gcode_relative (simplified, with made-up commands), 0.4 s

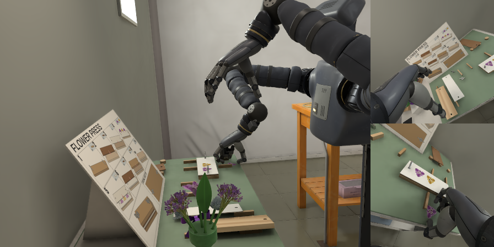R 440 -41 11, 0 0 -100, 99 -17 0, 29, tips 16 17 107, 16 77 108, 6 43 74, -10 40 66, -21 39 59. L 456 301 321, 0 0 -100, -100 0 0, 96, tips 15 12 123, 21 -106 124, 4 -106 125, -13 -107 122, -28 -104 102. Base. Camera 546 1054 423, 5 -98 -21, -100 -3 -8

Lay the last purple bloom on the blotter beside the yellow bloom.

T1 G91 G1 X-0.1 Y-0.7 Z-6.8 A0.0 B0.0 C0.0 S28.1
T1 M100 (thumb) 0.5 3.4 -1.4
T1 M100 (index) -0.2 -2.5 0.0
